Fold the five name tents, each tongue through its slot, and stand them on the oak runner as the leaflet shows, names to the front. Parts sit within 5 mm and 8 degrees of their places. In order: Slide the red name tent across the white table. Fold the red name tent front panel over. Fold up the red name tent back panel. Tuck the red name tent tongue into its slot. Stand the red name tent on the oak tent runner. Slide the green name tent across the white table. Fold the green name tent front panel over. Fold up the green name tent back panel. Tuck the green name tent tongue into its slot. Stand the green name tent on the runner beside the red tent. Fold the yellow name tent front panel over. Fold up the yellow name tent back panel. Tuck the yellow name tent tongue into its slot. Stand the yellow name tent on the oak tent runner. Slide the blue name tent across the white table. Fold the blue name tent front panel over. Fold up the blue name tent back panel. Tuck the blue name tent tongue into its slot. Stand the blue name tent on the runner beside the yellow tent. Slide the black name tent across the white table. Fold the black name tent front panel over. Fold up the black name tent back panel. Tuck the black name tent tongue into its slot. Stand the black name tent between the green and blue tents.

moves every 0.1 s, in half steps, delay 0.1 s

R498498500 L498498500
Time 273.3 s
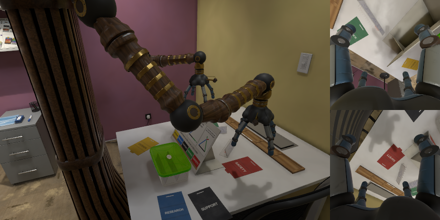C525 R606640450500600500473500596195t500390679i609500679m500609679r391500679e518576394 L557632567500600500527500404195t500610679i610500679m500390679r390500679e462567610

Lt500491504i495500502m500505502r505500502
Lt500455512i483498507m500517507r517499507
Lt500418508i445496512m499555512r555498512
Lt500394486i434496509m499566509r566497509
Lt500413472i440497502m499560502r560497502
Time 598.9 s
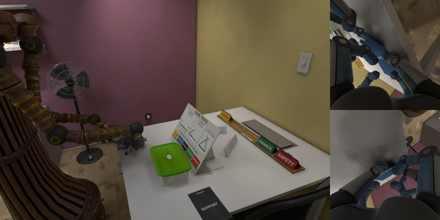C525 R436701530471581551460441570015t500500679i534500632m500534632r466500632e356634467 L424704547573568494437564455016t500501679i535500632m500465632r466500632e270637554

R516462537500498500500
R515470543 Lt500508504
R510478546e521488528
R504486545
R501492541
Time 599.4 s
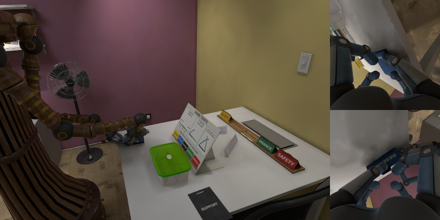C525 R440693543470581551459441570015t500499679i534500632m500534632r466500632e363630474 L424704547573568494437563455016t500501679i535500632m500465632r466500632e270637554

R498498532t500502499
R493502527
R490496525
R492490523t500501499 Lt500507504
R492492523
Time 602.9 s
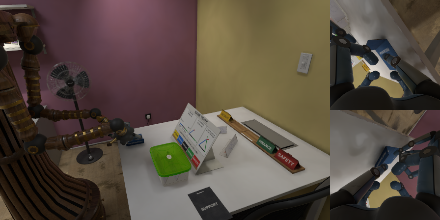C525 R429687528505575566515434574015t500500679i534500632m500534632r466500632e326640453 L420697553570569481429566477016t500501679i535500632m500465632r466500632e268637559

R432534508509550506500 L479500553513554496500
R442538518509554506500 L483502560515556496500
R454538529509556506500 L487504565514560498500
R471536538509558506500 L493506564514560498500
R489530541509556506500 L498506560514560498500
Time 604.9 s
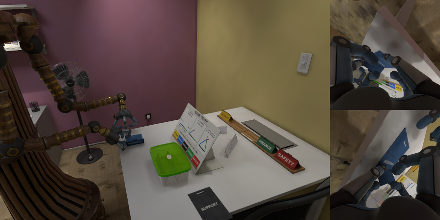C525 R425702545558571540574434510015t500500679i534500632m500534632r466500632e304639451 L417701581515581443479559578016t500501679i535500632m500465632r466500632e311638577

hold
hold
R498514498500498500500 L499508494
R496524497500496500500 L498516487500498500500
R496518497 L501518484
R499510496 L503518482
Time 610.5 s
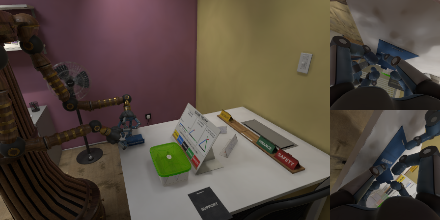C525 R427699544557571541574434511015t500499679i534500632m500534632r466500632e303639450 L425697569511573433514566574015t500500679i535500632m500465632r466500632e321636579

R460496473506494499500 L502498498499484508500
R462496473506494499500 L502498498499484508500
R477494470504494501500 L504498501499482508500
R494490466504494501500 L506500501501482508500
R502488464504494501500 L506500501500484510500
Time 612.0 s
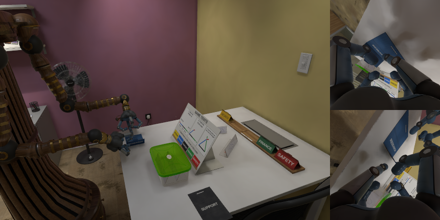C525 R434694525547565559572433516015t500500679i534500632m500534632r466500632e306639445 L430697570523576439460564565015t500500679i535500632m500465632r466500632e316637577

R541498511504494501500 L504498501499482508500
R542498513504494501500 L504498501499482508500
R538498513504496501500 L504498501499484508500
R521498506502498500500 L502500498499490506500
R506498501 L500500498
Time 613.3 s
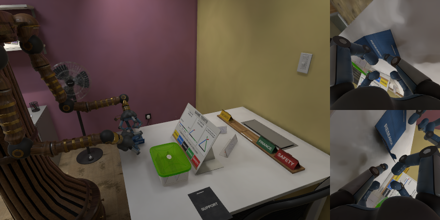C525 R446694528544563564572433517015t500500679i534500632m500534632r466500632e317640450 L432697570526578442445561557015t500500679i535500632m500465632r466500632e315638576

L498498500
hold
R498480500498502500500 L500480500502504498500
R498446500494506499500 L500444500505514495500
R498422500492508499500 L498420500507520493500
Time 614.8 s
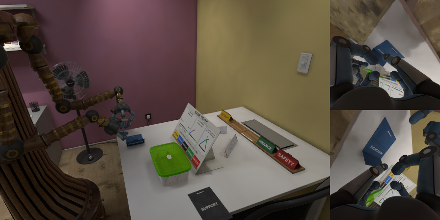C525 R426683543556571543574434514015t500500679i534500632m500534632r466500632e307639446 L416689580518581444476559577015t500500679i535500632m500465632r466500632e309639576

R496562499 L498560500
R498560498 L498544500
R498558498 L498520500
R498544498
R498520498
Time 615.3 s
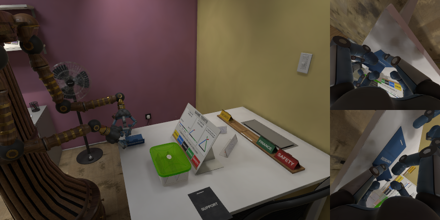C525 R426700543556571544573434514015t500500679i534500632m500534632r466500632e307639446 L416699580518581444476559577015t500500679i535500632m500465632r466500632e308639576

hold
hold
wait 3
R498496500
hold
hold
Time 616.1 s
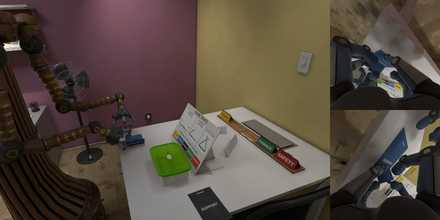C525 R426700543556571544573434514015t500500679i534500632m500534632r466500632e307639446 L416699580518581444476559577015t500500679i535500632m500465632r466500632e308639576

hold
R498506498500502500500 L498504498
R500514500 L498510498
R500522500500502500500 L501514492
R498526500 L504516487500498502500
R498518500 L505518485
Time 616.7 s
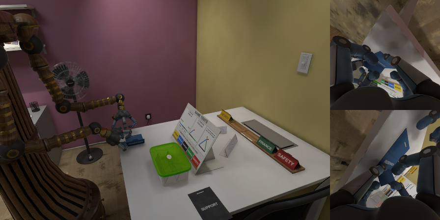C525 R426704543556571543574434513015t500500679i534500632m500534632r466500632e307639447 L416702579518581444476559577015t500500679i535500632m500465632r466500632e309639576

R498510498 L503518484
L503510482
Rt500494503 L505502483
R498504498t500493504 L505502483
L503500484t500503502
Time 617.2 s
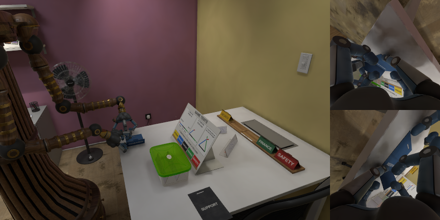C525 R426705543556571543574434513010t500504676i534500632m500534632r466500632e307639447 L418705574518581444475559577013t500498677i535500632m500465632r466500632e309639576

Rt500492505 L500492488
Rt500490505 L500486490t500503502
Rt500489506 L501484494t500502501
Rt500489506 L501484496
Rt500488506 L501482494t500498499
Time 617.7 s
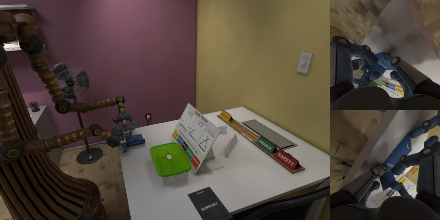C525 R426705543557571543573433513011t500504677i534500632m500534632r466500632e307639447 L418702573518581444475558577018t500503680i535500632m500465632r466500632e309639575

Rt500489505 L501478494t500497499
Rt500488506 L501474492t500496498
Rt500487507 L502474488498502498500
L503472484499508496500t500495497
R496506499t500486506 L505472483499514492500t500495497
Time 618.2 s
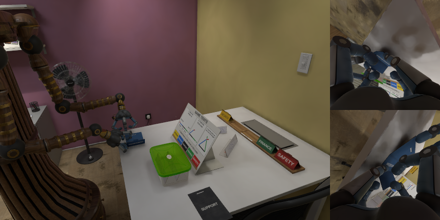C525 R426705543557570543573433513012t500503677i534500632m500534632r466500632e307639447 L419696571518581444476559577018t500503680i535500632m500465632r466500632e308639575

R496504499t500487506 L506474479498518489500t500495497
Rt500486507 L505478481495518491500
R494504499t500486507 L500490500497518491500
R494504499 L492508523498518489500t500499500
R494504499t500486506 L487528538498518489500t500500501
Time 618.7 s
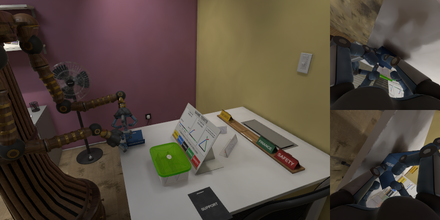C525 R427704543557570543573433513014t500500679i534500632m500534632r466500632e307639447 L420691569515579440495561579013t500498677i535500632m500465632r466500632e311638576

R494504499 L489544541497518491500t500502501
Rt500488505 L498548522499516492500
Rt500489505 L509544497500516490500
L516526478500516490500
L521500471500516490500
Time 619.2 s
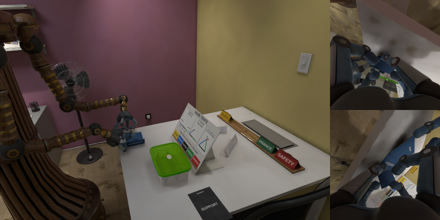C525 R427704543557570543573433513016t500498679i534500632m500534632r466500632e307639447 L419703574512576436514563576014t500499678i535500632m500465632r466500632e317637579

Rt500490505 L517478471502516490500
L511466470500516490500
L512464468500516490500
Rt500491505 L512472464497518491500
L513482460497518491500
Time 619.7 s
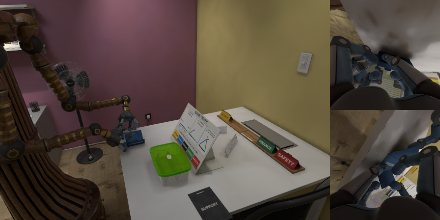C525 R426704543557570543573433513016t500499679i534500632m500534632r466500632e307639447 L424697565508574434532561573015t500500679i535500632m500465632r466500632e320636578

L513490460499516492500
Rt500491504 L511498461499510494500t500501501
Rt500490504 L510504465
Rt500488505 L507506471
R496504499t500490505 L506506477
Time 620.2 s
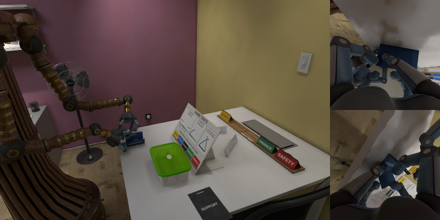C525 R426704543557570543573433513015t500499679i534500632m500534632r466500632e307639447 L427696555505573432542560568015t500500679i535500632m500465632r466500632e323635577

L505506483
R496504499
Rt500488505 L493494517
R496502499 L485488540
Rt500489505 L481496553t500501500
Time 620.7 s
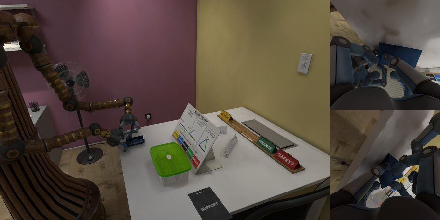C525 R427703543557570543573433513016t500498680i534500632m500534632r466500632e307639447 L427696555506573432542560568016t500501679i535500632m500465632r466500632e322636577

R494502499t500492503 L480508555500498502500t500500499
R496498499t500493503 L485508540499492506500
R500496498t500494503 L495502519499486508500t500499500
R502492498t500494503 L498500512499484508500
R502490498t500497501 L498500510501484508500
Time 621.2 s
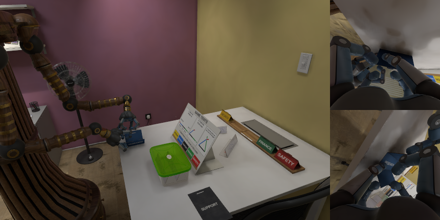C525 R427702543556571543574434513020t500495682i534500632m500534632r466500632e307639447 L424697566508573432534562571015t500500679i535500632m500465632r466500632e321636579

R504490499 L501500506500484510500
R504490499t500504498 L502498500498482510500
R502488498t500507497 L504498501499482508500
R501488496t500507497 L502498500499482508500
R486492487502498500500 L504498501499482508500
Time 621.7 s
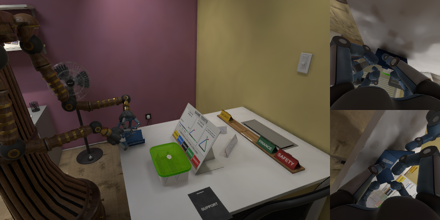C525 R428700543556571543574434513017t500497680i534500632m500534632r466500632e308639447 L425697567513573433516565574015t500500679i535500632m500465632r466500632e319637578

R467494478504494501500e475494471 L504498501499484508500
R460494473504494499500 L502498500498484510500
R464494471504494499500 L502500498498482510500
R479494468506494501500 L502500500499482508500
R496490467506494501500 L504498501499484508500
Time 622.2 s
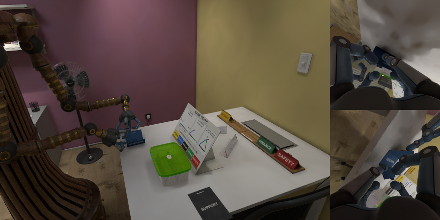C525 R420698537554570548573433515015t500500679i534500632m500534632r466500632e299637439 L427697568517574434497567574015t500500679i535500632m500465632r466500632e317637578

R500488465504494501500 L504498501498484510500
R504488464504494501500 L506498501498482510500
R514492466504494501500 L504500501499482508500
R528492470506494501500 L504498501501484508500
R533492473506494501500 L504498501501484508500
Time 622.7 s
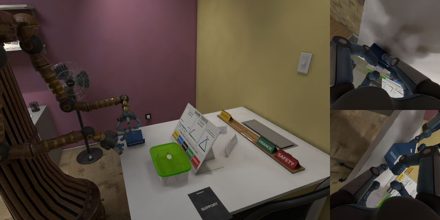C525 R422695528550568554573433516015t500500679i534500632m500534632r466500632e299637435 L428697568521574437479567571015t500500679i535500632m500465632r466500632e316637577

R533494475504494501500 L506498503499482508500
R537496484504494501500 L504500503499482508500
R545496496504494501500 L504498501498482510500
R549496500504494501500 L504498501498484510500
R548496502504494501500 L504498501499484508500
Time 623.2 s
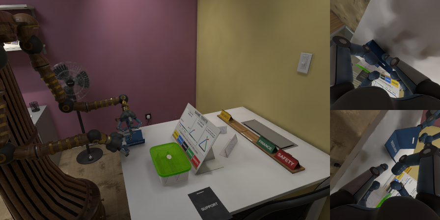C525 R433694524546566560572433517015t500500679i534500632m500534632r466500632e307639439 L430697569525576440461565566015t500500679i535500632m500465632r466500632e315638576

R544498506504494501500 L504498501499482508500
R539498511504494501500 L504500501499484508500
R521498508 L500500500499490504500
R506498501
L498498500500500500500
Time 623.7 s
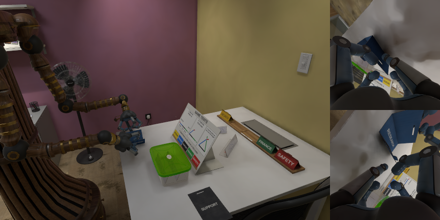C525 R443694525543564564572433519015t500500679i534500632m500534632r466500632e315640445 L431697569527577443449562559015t500500679i535500632m500465632r466500632e313638576

hold
R502498502
R517498507502498498500 L502498500499492504500
R530500511504496499500 L504498499499486506500
R521500508502496500500 L502500498499492504500
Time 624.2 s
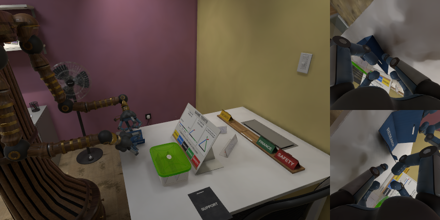C525 R446694526543563565571432518015t500500679i534500632m500534632r466500632e318640447 L432697569528577443445561557015t500500679i535500632m500465632r466500632e313638576

R506498501 L500498500500498502500
hold
L496498499
hold
hold
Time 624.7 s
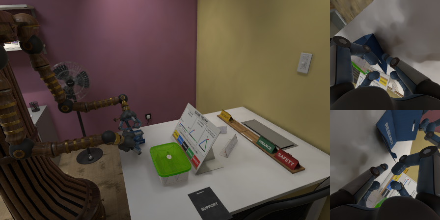C525 R447694527542563566571433519015t500500679i534500632m500534632r466500632e319640448 L432697569528578444443561555015t500500679i535500632m500465632r466500632e313638576

R499500506493474491500 L498498500497490504500
R500502514489446482500 L498496500497478508500
R499502516487436480500 L496496499497474508500
R498500514484430475500 L496496497496474510500
R498500514482422473500 L497496493494474511500
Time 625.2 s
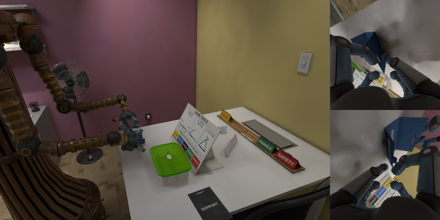C525 R447695530523564573548427549015t500500679i534500632m500534632r466500632e331640456 L432697569532578447432558544015t500500679i535500632m500465632r466500632e309639575

R495502515481416470500 L501496492494472513500
R495500515479410468500 L501496492494468513500
R495498517481418470500 L500494490494472511500
R490490525489454484500 L501490484497484506500
R487488528494486497500 L506488479500496502500
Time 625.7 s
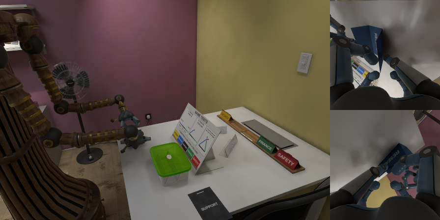C525 R445695535489574566479433572015t500500679i534500632m500534632r466500632e350636467 L433696567537580452417551521015t500500679i535500632m500465632r466500632e306639573

R486490532 L506490475
R489496530 L506494475
R489502527 L506498479t500501500
R490506523 L505500481
R491506519 L505502485
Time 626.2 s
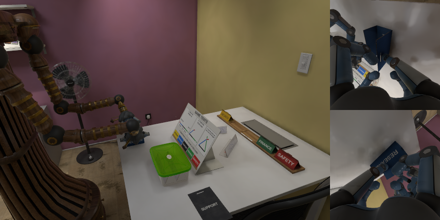C525 R441695543487575564478435572014t500500679i534500632m500534632r466500632e350635469 L435694561536580452416551521015t500500679i535500632m500465632r466500632e307639573

R494506511 L502502488
hold
R498500500
hold
hold
R498500502 L500500498t500499500
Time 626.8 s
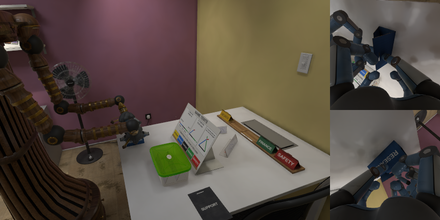C525 R441696545487575564478435572014t500500679i534500632m500534632r466500632e350635469 L435695559536580452416551521016t500501679i535500632m500465632r466500632e307639573

Rt500499500 L501502494
R498500502
hold
Lt500501500
hold
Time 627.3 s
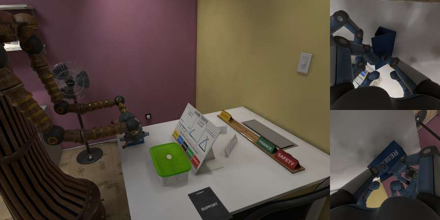C525 R440696545487575564478435572015t500500678i534500632m500534632r466500632e350635469 L435695558536580452416551521015t500500679i535500632m500465632r466500632e307639572

hold
Rt500500501
L498500498
hold
Rt500499501 L501502496
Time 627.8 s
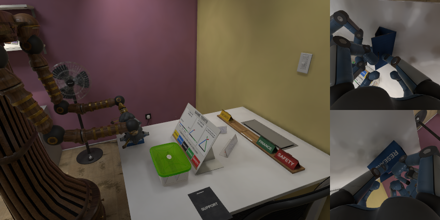C525 R440696545487575564478435572014t500500679i534500632m500534632r466500632e350635469 L435695558536580452416551521015t500500679i535500632m500465632r466500632e307639572

Rt500499500
Rt500500499 L501500496
Rt500499500 L499500496
Rt500500499 L499502496
L499502496
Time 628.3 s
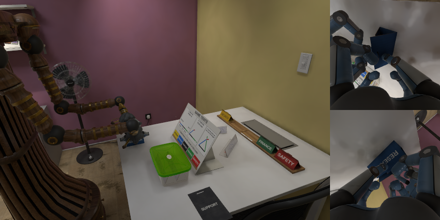C525 R440696545487575564478435572015t500499679i534500632m500534632r466500632e350635469 L436696557536580452416551521015t500500678i535500632m500465632r466500632e307639572

R498500502t500501500 L501502496
Rt500502500
R498500502
Rt500499500 L498500498
Rt500499500 L498500500
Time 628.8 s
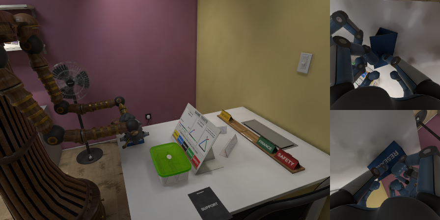C525 R441696545487575564478435572014t500501678i534500632m500534632r466500632e350635469 L436697557536580452416551521015t500500678i535500632m500465632r466500632e308639572

R501496496 L495494505
R502490490 L493488515
R506486477 L489486527
R510490463 L486490534
R517502448 L482504546
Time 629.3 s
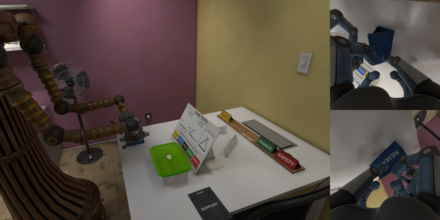C525 R442695540488575564478435572014t500500678i534500632m500534632r466500632e350635468 L434694562536580452416551521015t500500679i535500632m500465632r466500632e306639573

R520512443 L481514553
R512510464 L486510536
R502504488 L494502511
hold
hold
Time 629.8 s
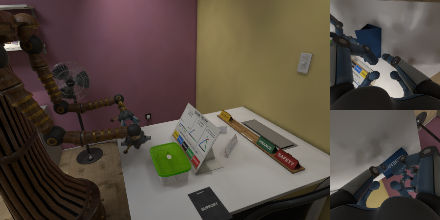C525 R445697532487575565478434572014t500500678i534500632m500534632r466500632e351635467 L431697570536580452416551521015t500500679i535500632m500465632r466500632e306639574

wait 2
R498470500 L498474500
R498442502498504500500 L498448502
R495442507491518505500 L491438517
R491456515486534510500 L479440537
R490470523481542513500 L467446559
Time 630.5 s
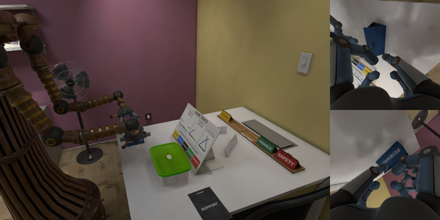C525 R445687533492578562487438577015t500500678i534500632m500534632r466500632e347636466 L430686573537580452416551521015t500500679i535500632m500465632r466500632e305639574

R488484524479546515500 L460454578
R490490525480548513500 L456458588
R490492523478548512500 L456460588
R490490523477546514500 L456458588
R490488523479546515500 L459460582
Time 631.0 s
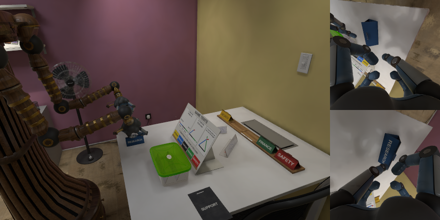C525 R442683539505589545532456584015t500500678i534500632m500534632r466500632e344637469 L419673595537580452417551520015t500500679i535500632m500465632r466500632e306639577

R490490523480548513500e506492536 L475476550
R492490523478548512500 L489492514
R490490525477548514500
R490492521477548514500
R492490521477546514500
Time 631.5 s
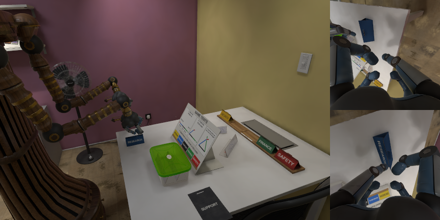C525 R441681545508597522572479566015t500500678i534500632m500534632r466500632e347634479 L415669604537580452416551521015t500500679i535500632m500465632r466500632e307639579

R492490523478546512500
R492490523478548512500
R492490521480544513500
R496492511488526508500
R498496502495508503500
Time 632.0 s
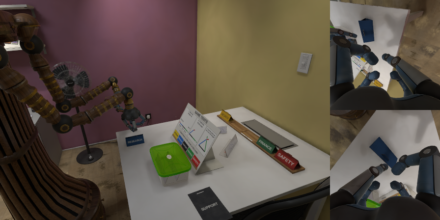C525 R439679551501600501595499531015t500500678i534500632m500534632r466500632e354628492 L415669604536580452416551521015t500500679i535500632m500465632r466500632e307639579

hold
hold
hold
R498500500
hold
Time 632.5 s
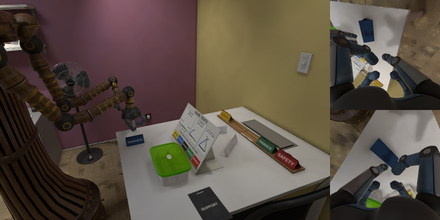C525 R439679551500600500595500530015t500500678i534500632m500534632r466500632e354628492 L415669604536580452416551521015t500500679i535500632m500465632r466500632e307639579

R498500500
R498500498
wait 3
Rt500494503i501500505m500501505r499500505
Rt500468511i511500525m500512525r488500525
Rt500429511i540500544m500540544r460500544
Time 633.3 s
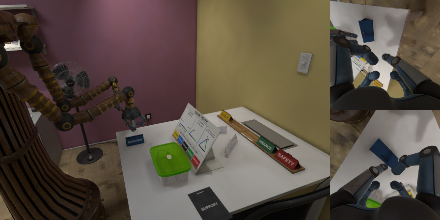C525 R438679551500600500595500530020t500495681i535500636m500535636r465500636e354628492 L415669604536580452416551521015t500500679i535500632m500465632r466500632e307639579

Rt500417502i559500539m500559539r441500539
Rt500427489i555500519m500555519r445500519
hold
Ri518500498m500518498r482500498
hold
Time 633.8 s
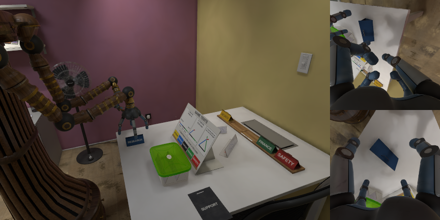C525 R438679551500600500595500530191t500392680i602500680m500603680r398500680e354628492 L415669604536580452416551521015t500500679i535500632m500465632r466500632e307639579

hold
hold
hold
R498512498t500509500i494500500m500495500r506500500
R498524498t500513500i489500500m500489500r512500500
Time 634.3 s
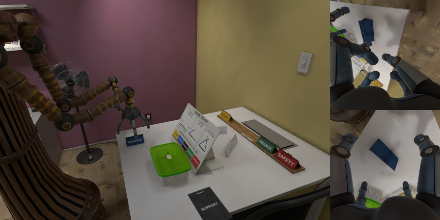C525 R439680551500600500595500530195t500390679i609500679m500609679r391500679e354628492 L415669604536580452416551521015t500500679i535500632m500465632r466500632e307639579

R498526498i488500500m500489500r512500500
R498524498t500507500i489500500m500489500r511500500
R496524497t500505500i489500500m500489500r512500500
R496522497502500500500t500505500i489500500m500489500r512500500
R498518498t500506500i489500500m500489500r510500500
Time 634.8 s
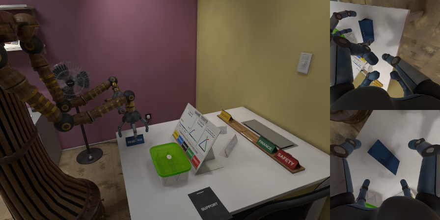C525 R438687551500600499595500530167t500406679i592500679m500593679r409500679e354628491 L415669604536580452416551521015t500500679i535500632m500465632r466500632e307639579

R500514498t500507500i496500500m500496500r505500500
R500512498t500508500i496500500m500496500r503500500
R498512498t500503500i499500500m499500500r501500500
R498512498t500499500i493500500m500493500r507500500
R498512498t500500499i499500500m500499500r501500500
